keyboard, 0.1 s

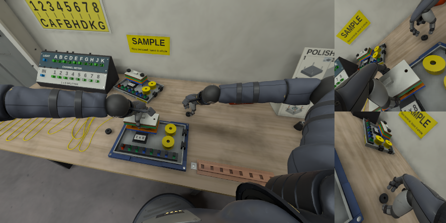R 126 495 455, 0 100 0, -34 0 94, 43, tips 15 18 124, 24 76 125, 6 76 125, -10 41 66, -21 39 60. L -124 453 356, -2 100 0, -19 0 -98, 65, tips 16 -6 125, 24 -86 125, 6 -86 126, -10 -43 56, -22 -42 51. Base. Head -15 48. Camera 1333, 0 74 67, 100 0 0

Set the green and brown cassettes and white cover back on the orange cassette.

R> x1 L> f2 x15
